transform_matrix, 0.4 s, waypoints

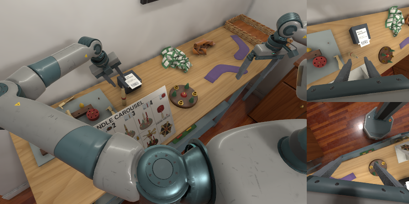R 501 -328 325, 0 0 -100, 0 100 0, 128. L 625 311 220, 15 -35 -92, 28 -88 38, 50. Base. Camera -1 299 885, 57 -17 -80, -18 -98 9
right matrix: -1.000 0.000 -0.002 0.501 0.000 1.000 -0.001 -0.328 0.002 -0.001 -1.000 0.325; gripper: 0.128
left matrix: 0.948 0.283 0.147 0.625 0.318 -0.879 -0.355 0.311 0.028 0.383 -0.923 0.220; gripper: 0.050
base: 0.000 0.000 0.000

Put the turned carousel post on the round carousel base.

right matrix: -1.000 0.000 -0.001 0.501 0.000 1.000 -0.001 -0.327 0.001 -0.001 -1.000 0.325
left matrix: 0.501 0.862 0.068 0.630 0.863 -0.493 -0.112 0.297 -0.063 0.115 -0.991 0.223
